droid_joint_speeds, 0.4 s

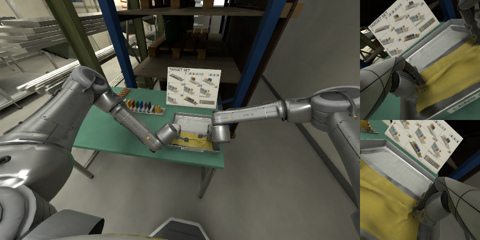R joints 84 40 -102 101 -144 60 -78, 625 -84 26, 8 0 -100, 100 2 8, 0, tips 17 39 134, 24 48 133, 8 50 134, -11 47 60. L joints 84 44 -124 118 15 -65 131, 591 115 23, 8 0 -100, -100 -2 -8, 0, tips 19 -53 132, 25 -68 134, 7 -64 134, -11 -46 60. Torso joints 733. Base. Head 10 44. Camera 137 15 635, 70 13 -70, 18 -98 0

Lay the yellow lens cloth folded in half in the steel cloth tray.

[0.01, -0.02, 0.00, -0.12, 0.05, -0.08, -0.08, 1.00, 0.000, 0.000, 0.000, 0.000, 0.000, 0.000, 0.000, 0.000, 0.000, 0.000, 0.000, 0.000, 0.00, -0.01, 0.02, -0.08, 0.03, 0.07, -0.04, 1.00, 0.000, 0.000, 0.000, 0.000, 0.000, 0.000, 0.000, 0.000, 0.000, 0.000, 0.000, 0.000, 0.000, 0.000, 0.000, 0.000, 0.00, 0.00]
